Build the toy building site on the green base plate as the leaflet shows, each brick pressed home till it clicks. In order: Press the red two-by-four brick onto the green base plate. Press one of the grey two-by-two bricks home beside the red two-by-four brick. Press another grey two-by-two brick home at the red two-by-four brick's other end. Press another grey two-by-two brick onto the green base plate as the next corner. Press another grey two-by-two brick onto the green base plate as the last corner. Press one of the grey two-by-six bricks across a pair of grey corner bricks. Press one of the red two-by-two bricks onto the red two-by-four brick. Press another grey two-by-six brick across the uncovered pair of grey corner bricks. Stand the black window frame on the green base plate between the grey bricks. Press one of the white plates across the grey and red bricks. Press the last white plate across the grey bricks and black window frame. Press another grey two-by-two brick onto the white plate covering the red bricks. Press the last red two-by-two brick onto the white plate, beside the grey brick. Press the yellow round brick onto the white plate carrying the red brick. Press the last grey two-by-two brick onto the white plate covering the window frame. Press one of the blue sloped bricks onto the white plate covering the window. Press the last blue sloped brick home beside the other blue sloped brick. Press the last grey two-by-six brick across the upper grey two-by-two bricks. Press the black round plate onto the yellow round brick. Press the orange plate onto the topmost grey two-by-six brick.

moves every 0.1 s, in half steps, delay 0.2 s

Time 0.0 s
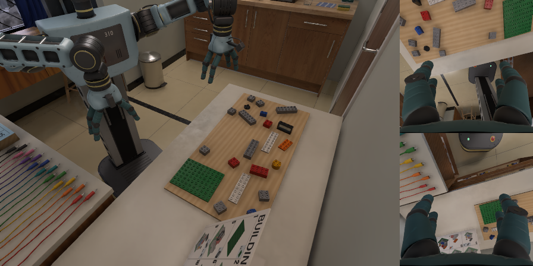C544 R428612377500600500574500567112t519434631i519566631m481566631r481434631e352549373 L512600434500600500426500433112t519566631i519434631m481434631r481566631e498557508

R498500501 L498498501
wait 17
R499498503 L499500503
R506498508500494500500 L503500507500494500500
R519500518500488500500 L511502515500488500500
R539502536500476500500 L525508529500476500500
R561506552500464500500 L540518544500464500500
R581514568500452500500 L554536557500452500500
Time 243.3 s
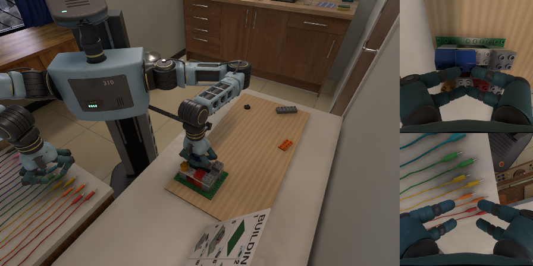C544 R380642351500600500579500562032t519476609i519524609m481524609r481476609e308577374 L491655372505600497585494447014t519515609i519484608m481494608r481507608e529606439

L499502503t500496498i500503500
L499500503500500500500
hold
L498498501
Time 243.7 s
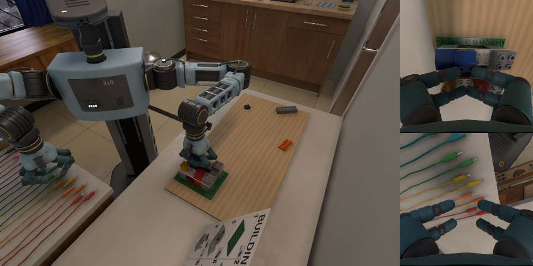C544 R380642351500600500579500562032t519476609i519524609m481524609r481476609e308577374 L491655373505600497585495447015t519515609i519484608m481494608r481507608e529606439

L498496501
L497494503497502499500
hold
hold
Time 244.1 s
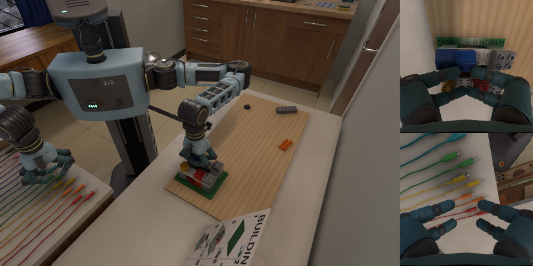C544 R380642351500600500579500562032t519476609i519524609m481524609r481476609e308577374 L491654373505600497584495447014t519514609i519484609m481494608r481507608e529606439

hold
hold
L500498500504500505500
L502498499506500510500
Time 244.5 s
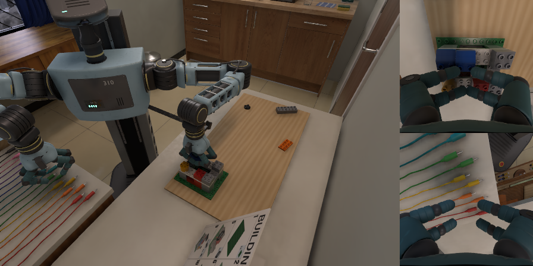C544 R380642351500600500579500562032t519476609i519524609m481524609r481476609e308577374 L491654373505600496584494446014t519514609i519483610m481494608r481507608e529606439

L502498499506500510500
L501500502i500505497
L499502503
L499504503
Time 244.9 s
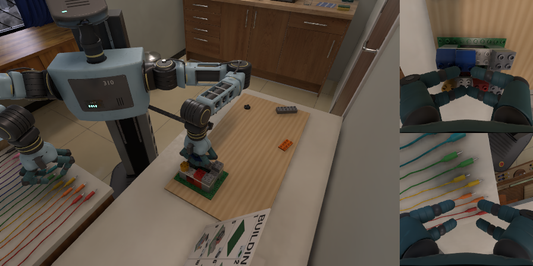C544 R380642351500600500579500562032t519476609i519524609m481524609r481476609e308577374 L491654373501600499584499446014t519514609i519483610m481494608r481507608e529606439

L498504501
L498506501
hold
hold
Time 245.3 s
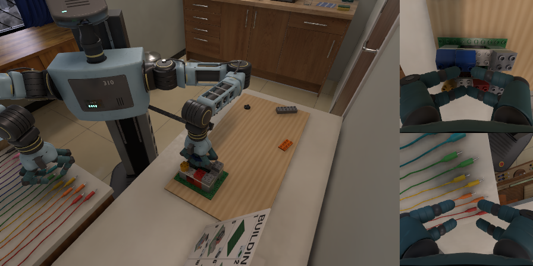C544 R380642351500600500579500562032t519476609i519524609m481524609r481476609e308577374 L491654373500600499584500446014t519514609i519484609m481494608r481507608e529606439

hold
hold
L499500503
L499498503
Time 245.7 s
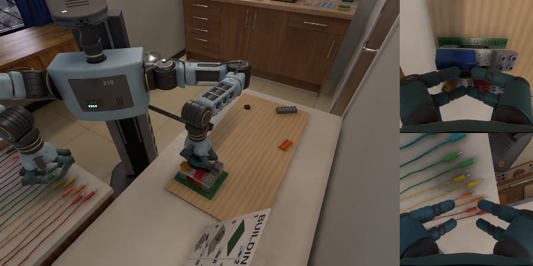C544 R380642351500600500579500562032t519476609i519524609m481524609r481476609e308577374 L491655373500600500584500446014t519514609i519484609m481494608r481507608e529606439

hold
L499496503
L499496503500502500500
L498494501499506498500i500503499r500497499
Li500502499m500503498
hold
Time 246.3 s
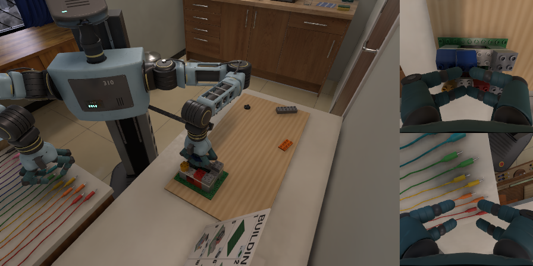C544 R380642351500600500579500562032t519476609i519524609m481524609r481476609e308577374 L491654373500600500584500446008t519511607i519487607m481494608r481507608e529606439

Lt500499500r500497498
L499498503500502500500i500501500
hold
Li500502500
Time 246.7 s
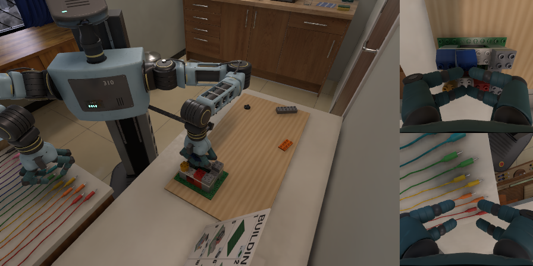C544 R380642351500600500579500562032t519476609i519524609m481524609r481476609e308577374 L491654373501600499583499444006t519510607i519488607m481494608r481506608e529606439

Lm500504498r500497498
Li500501500
L498500501m500503498
Lt500498502i500502502m500501501r500499501
Lt500497502i500503502
Lt500504501i500495502m500492500r500508500
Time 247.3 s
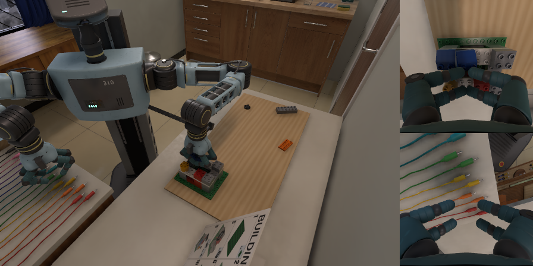C544 R380642351500600500579500562032t519476609i519524609m481524609r481476609e308577374 L491654373501600499582499443004t519510608i519490607m481494609r481506609e529606439

Lt500512500i500485501m500485499r500515499
Lt500512500i500483501
Li500485500r500509500
L499498503i500496500m500496500
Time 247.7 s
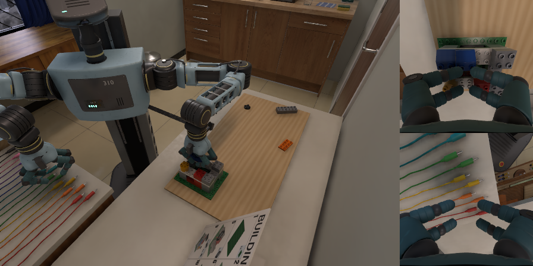C544 R380642351500600500579500562032t519476609i519524609m481524609r481476609e308577374 L491654373501600499582499443021t519518609i519481609m481483609r481518609e529606439

Li500502500m500499500r500501500
hold
Li500503500
hold
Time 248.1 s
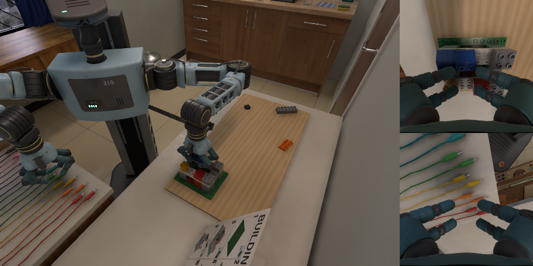C544 R380642351500600500579500562032t519476609i519524609m481524609r481476609e308577374 L491654373501600499582499443027t519521609i519478609m481479609r481521609e529606439

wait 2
L498496501
hold
L498494501
L499492503
hold
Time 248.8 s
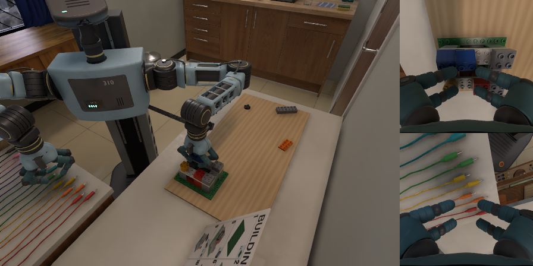C544 R380642351500600500579500562032t519476609i519524609m481524609r481476609e308577374 L491654373501600499582499443026t519521609i519479609m481479609r481521609e529606439

L499494503
hold
hold
hold
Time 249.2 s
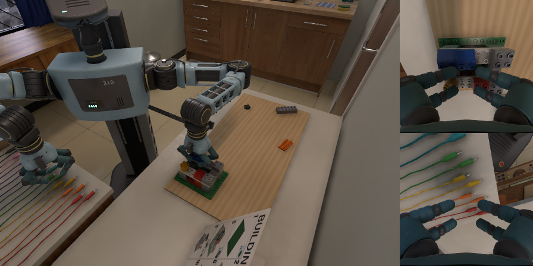C544 R380642351500600500579500562032t519476609i519524609m481524609r481476609e308577374 L491653373501600499582499443026t519521609i519479609m481479609r481521609e529606439

L498502501500496500500t500499500i500501500m500501500r500499500
L500506500501490502500t500497498i500504498m500504498r500496498
L500508500t500499500i500501500m500501500r500499500
L501508502t500498499i500504498m500504498r500496498
L499506503t500500501i500501500m500501500r500499500
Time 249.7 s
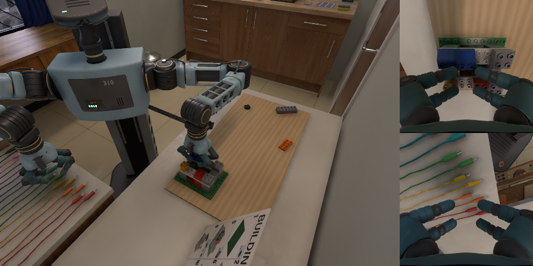C544 R380642351500600500579500562032t519476609i519524609m481524609r481476609e308577374 L491654373500600500584500446022t519519608i519481608m481481608r481519608e529606439

L499506503t500498499i500503499m500502499r500497499
Lt500496500i500504501m500504501r500496501
L498504501t500496500
L498504501t500496501i500504501r500496501
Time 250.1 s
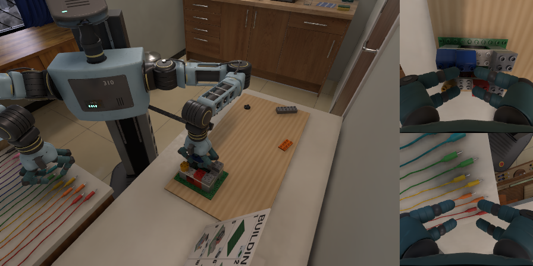C544 R380642351500600500579500562032t519476609i519524609m481524609r481476609e308577374 L491655373500600500585500447018t519517608i519484608m481483608r481516608e529606439

Lt500496501i500504501m500504501r500496501
Lt500496501i500499501m500504501r500496501
Lt500495500m500505500r500495500
L501504502t500495500m500505500r500495500
